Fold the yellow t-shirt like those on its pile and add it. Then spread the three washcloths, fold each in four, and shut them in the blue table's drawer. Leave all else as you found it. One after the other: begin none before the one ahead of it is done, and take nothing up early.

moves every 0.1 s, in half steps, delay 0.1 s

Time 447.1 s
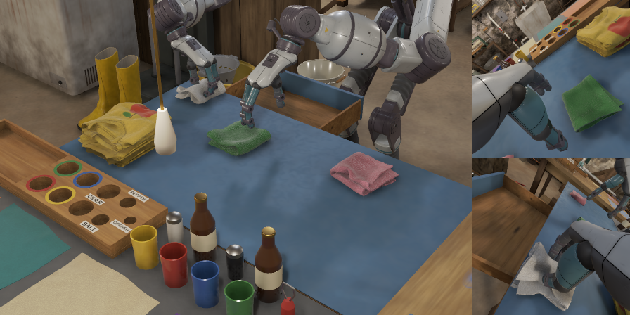C533 R468742721501600499575498434032t521533653i530585655m506585655e473709841 L512719641500600500571500570110t521507653i530377655m506377654e630710695

Rt501508498i500494499m500497499
Rt501518495i500487497m500494498
R498508500t502525492i500484495m500492497
Rt502524492i500485495m500492497
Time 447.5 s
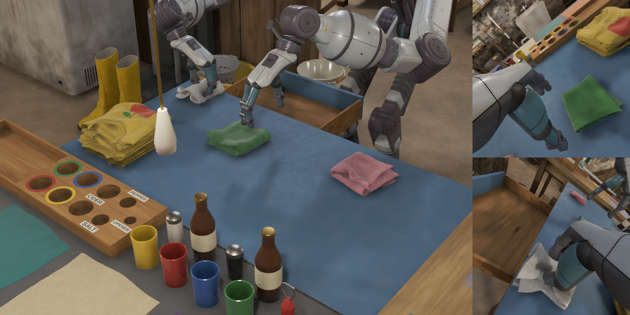C533 R468742721501600499575498434018t522540652i530578654m506581653e473709841 L512719641500600500571500570110t521507653i530377655m506377654e629710695

R500506500m500493498
hold
Rt502520493i499487496
R500508500m501493498
Ri500486496
Rt503521493
Rm500493498
Ri499486495
Rt502522493m500492498
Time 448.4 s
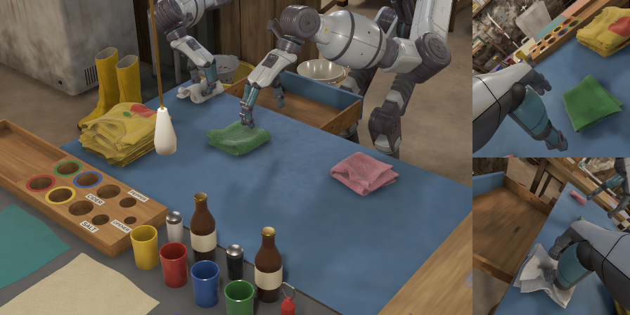C533 R468742721501600499575498434015t522542652i529577654m506579654e473709841 L512719641500600500571500570110t521507653i530377655m506377654e630710695

Ri499485495
hold
hold
Rt503523492i500484495m500492497
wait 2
R500494500m501491497
R500478500
R502468502
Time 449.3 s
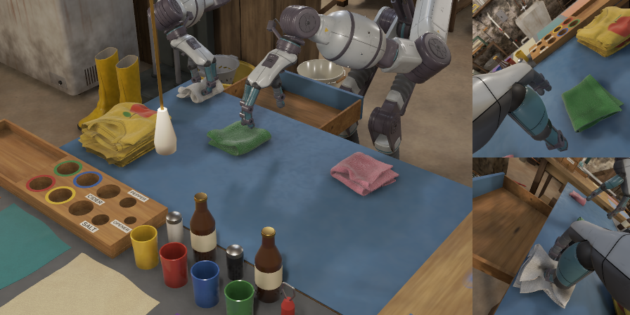C533 R468740721501600499575498434014t522543652i529576654m506577654e472708841 L512719641500600500571500570110t521507653i530377655m506377654e630710695

R506464504m500492497
R520464508
R532466513i500484494
R540478517
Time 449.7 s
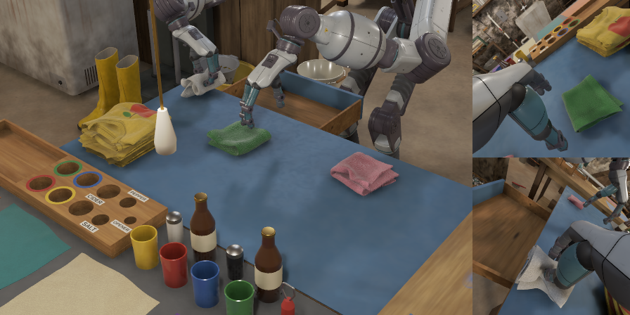C533 R471733722501600499575498434014t522543652i530576654m506577654e472706841 L512719641500600500571500570110t521507653i530377655m506377654e630710695

R544488515
R546498515
R546500513e496504522
R550502513
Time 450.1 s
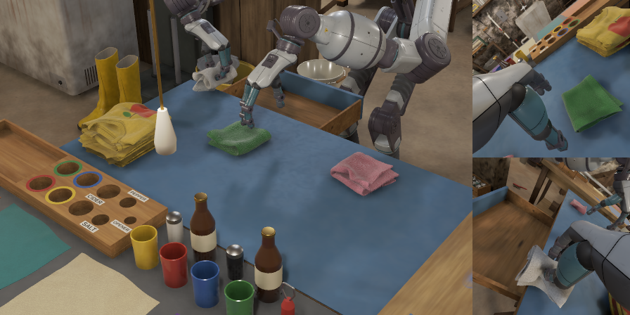C533 R481731726501600499575499434014t522543652i530576654m506577654e470707847 L512719641500600500571500570110t521507653i530377655m506377654e630710695

R552502513
R550504513
R548504513
R546504511
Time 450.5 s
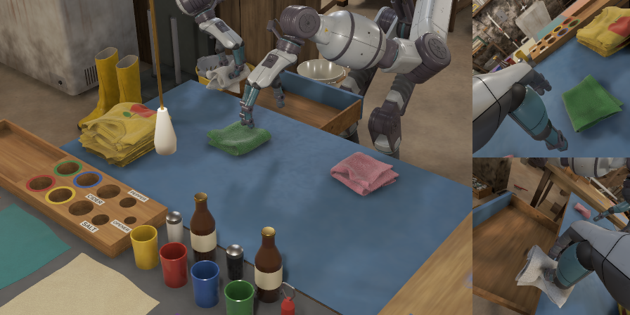C533 R492732729501600499575499434014t522543652i530576654m506577654e470710851 L512719641500600500571500570110t521507653i530377655m506377654e629710695

R542506509
R538514509
R534522509
R528530507
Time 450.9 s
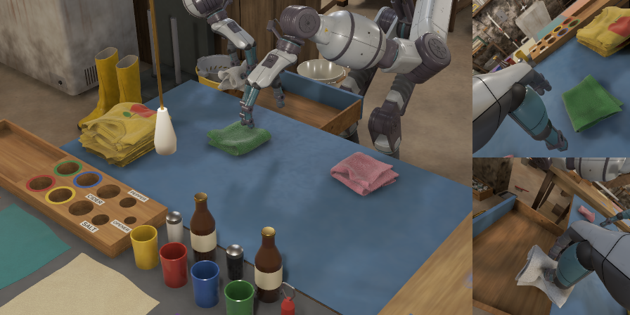C533 R501734731501600499575498434014t522543652i530576654m506577654e471712853 L512719641500600500571500570110t521507653i530377655m506377654e629710695

R524536505e504514508
R518534502e502510510
R512524502
R506514502
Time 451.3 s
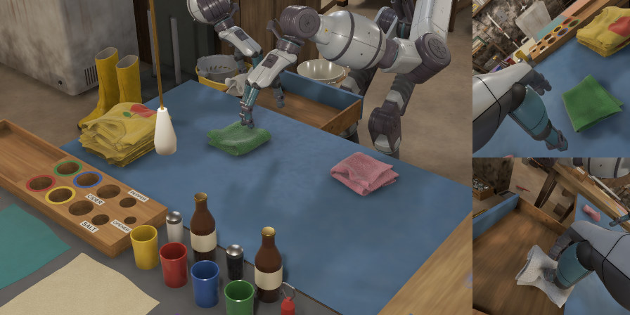C533 R505741732501600499575498434014t522543652i530576654m506577654e471715855 L512719641500600500571500570110t521507653i530377655m506377654e629710695

hold
hold
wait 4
R498506500
R496514502
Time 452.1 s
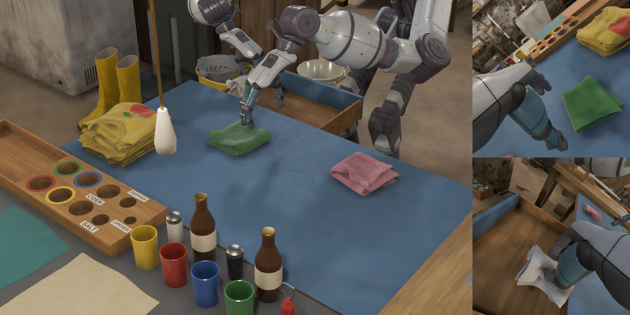C533 R505742732502600499575498434014t522543652i530576654m506577654e471715855 L512719641500600500571500570110t521507653i530377655m506377654e629710695

R492524506
R490530508
R490534506
R490534504
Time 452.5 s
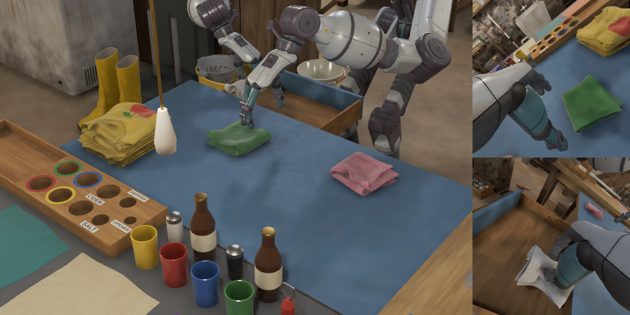C533 R504746733502600499575498434014t522543652i530576654m506577654e472717857 L512719641500600500571500570110t521507653i530377655m506377654e629710695

R488536504
R486534502
R484534500
R488536500
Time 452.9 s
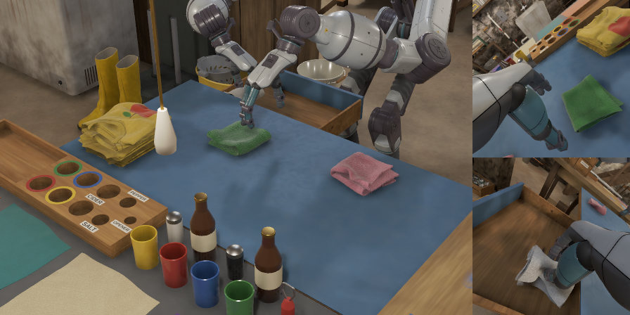C533 R500755734502600499575498434014t522543652i530576654m506577654e473721859 L512719641500600500571500570110t521507653i530377655m506377654e629710695

R500536496
R510532492500500502500
R518528490e504506494
R520524490
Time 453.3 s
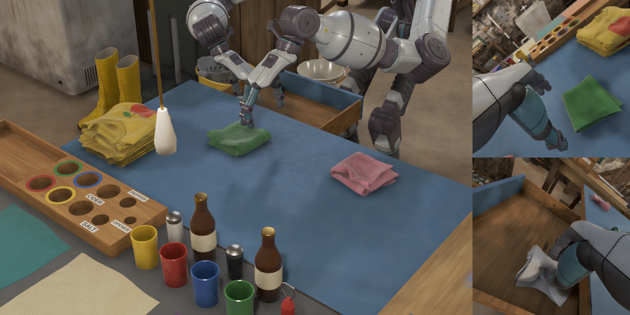C533 R501762733501600499575499434013t522543652i530576654m506577654e474724858 L512719641500600500571500570110t521507653i530377655m506377654e629710695

R518516490
R514510492
R508504496
hold
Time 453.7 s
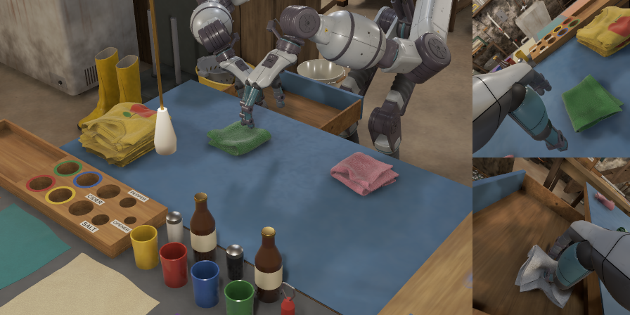C533 R504765731501600499575499434013t522543652i530576654m506577654e475725857 L512719641500600500571500570110t521507653i530377655m506377654e629710695

hold
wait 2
R500502500
R500504500
R500506500
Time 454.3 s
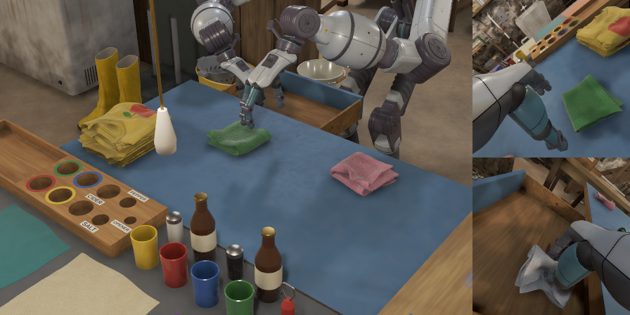C533 R505766731501600499575499434013t522543652i530576654m506577654e475725857 L512719641500600500571500570110t521507653i530377655m506377654e630710695

hold
R500504500
hold
R500504500
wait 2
R500504500
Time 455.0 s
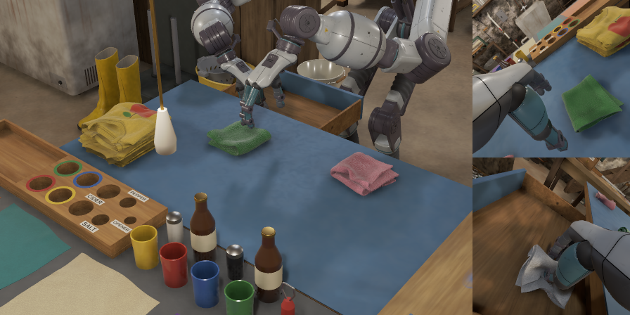C533 R505767731501600499575499434013t522543652i530576654m506577654e475725857 L512719641500600500571500570110t521507653i530377655m506377654e630710695

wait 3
Rt502520493i499486495m500493497
R498504498t501509497i500494498m500497499
Rt500497500i500501500m500501500
Rt500494501i500503500m500502500
Rt499494501m500502500
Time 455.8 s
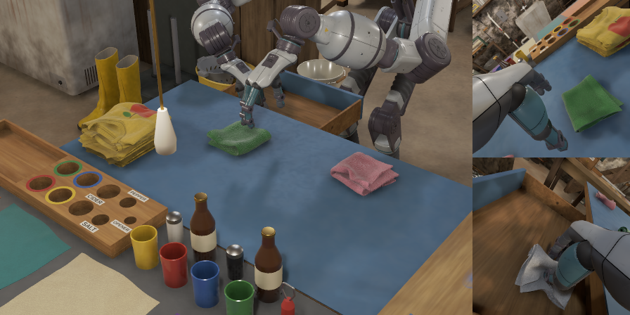C533 R505767731501600499575499434018t522540652i530578654m506579654e476725856 L512719641500600500571500570110t521507653i530377655m506377654e630710695

Rt499496501i500502500
Rt499494501i500503501m500503501
Rm500502501
Rt500492500i500504500m500505500
R498504500i500502500m500503500
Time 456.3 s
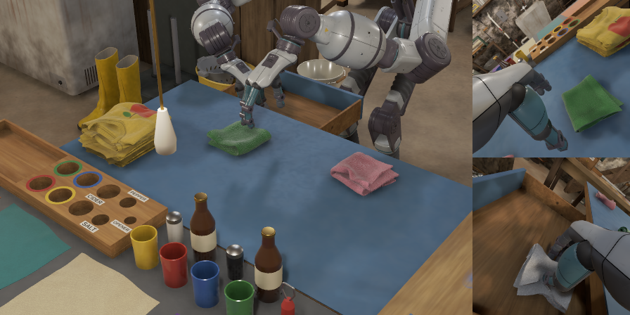C533 R505767731501600499575499434028t521534653i530583655m506582655e476725856 L512719641500600500571500570110t521507653i530377655m506377654e630710695

Rt500493500
R498502500
R498502500t500494501i500502500m500502500
R498502498t500496501i500501500m500501500
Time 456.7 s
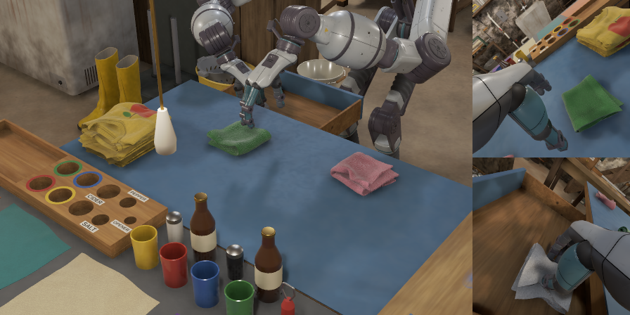C533 R504767731501600499575499434036t521529653i530585655m506585655e476725856 L512719641500600500571500570110t521507653i530377655m506377654e630710695

Rt500493501i500504500m500504500
hold
R498504500t500495500
Rt500498500i500500499m500499500
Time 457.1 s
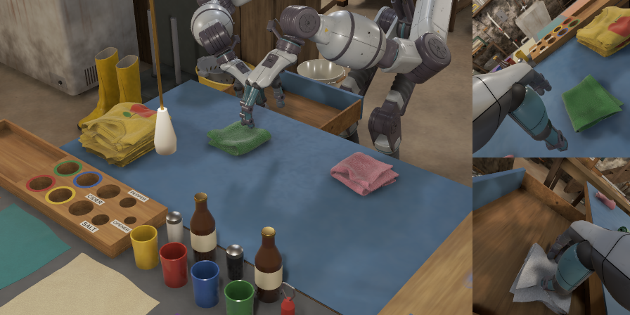C533 R504767730501600499575499434045t521524654i530588655m506589655e476725856 L512719641500600500571500570110t521507653i530377655m506377654e630710695

Rt500496500i500503500m500502500
R498502500t500496500i500503500
hold
Rt500498500
R498504500t500496500i500503500m500503500
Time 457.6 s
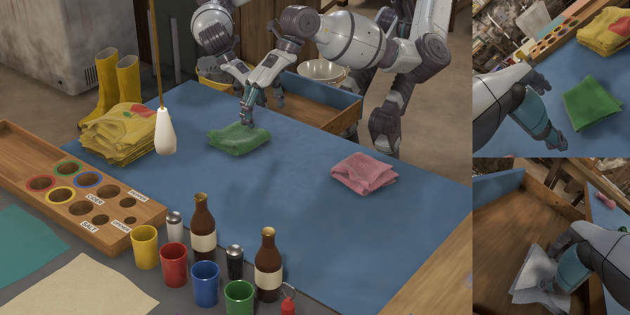C533 R504767730501600499575499434049t521522653i530591655m506591655e476725856 L512719641500600500571500570110t521507653i530377655m506377654e630710695

hold
R498502500
R498502500t500498500
Rt500495500i500502500m500503500
hold
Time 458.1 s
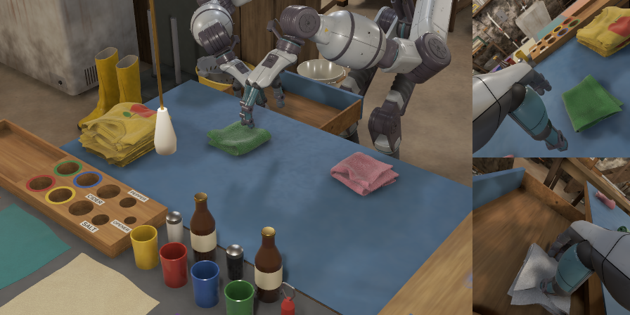C533 R504767730501600499575499434054t522520653i530594655m505594655e476725856 L512719641500600500571500570110t521507653i530377655m506377654e630710695

hold
hold
R498502500t500496500i500503500m500502500
R498502498t500496500
hold
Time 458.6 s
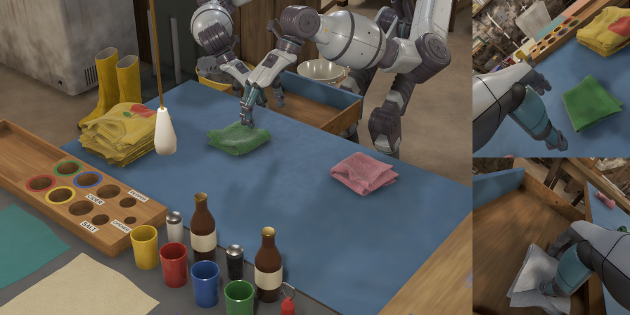C533 R504767730501600499575499434061t522516653i530598655m505598655e476725856 L512719641500600500571500570110t521507653i530377655m506377654e630710695

hold
Rt499495500i500503500m500503500
R498502500
hold
hold
